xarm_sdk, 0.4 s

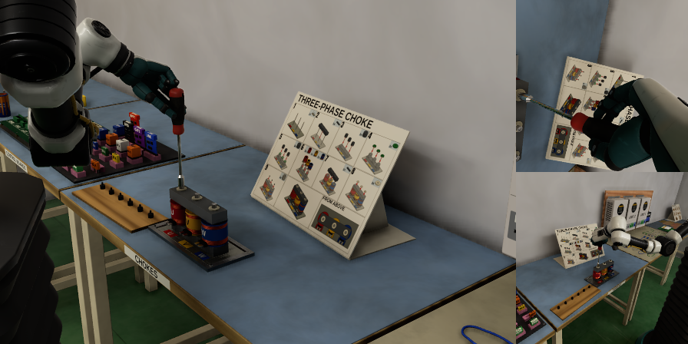R 566 -341 275, -42 -63 -65, 90 -40 -19, 23, tips 14 31 124, 23 69 124, 7 69 125, -10 43 56, -22 42 51. Base. Camera -828 -347 663, 93 -11 -35, -13 -99 -1
arm.set_servo_cartesian([565.5, -341.2, 275.1, -163.6, 47.0, 78.2])
arm.set_gripper_position(206)
arm.move_thumb(13.7, 31.1, 123.5)
arm.move_index(23.3, 69.4, 124.5)
arm.move_middle(6.7, 69.3, 125.0)
arm.move_ring(-10.1, 43.4, 55.9)
arm.move_little(-22.0, 41.9, 50.8)
base.move(0.0, 0.0, 0.0)

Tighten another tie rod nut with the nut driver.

arm.set_servo_cartesian([567.7, -341.6, 274.1, -163.7, 47.3, 59.7])
arm.set_gripper_position(74)
arm.move_thumb(17.7, 55.2, 114.5)
arm.move_index(22.2, 60.6, 122.5)
arm.move_middle(5.5, 54.0, 119.0)
arm.move_ring(-10.2, 42.9, 55.6)
arm.move_little(-21.4, 41.1, 51.6)
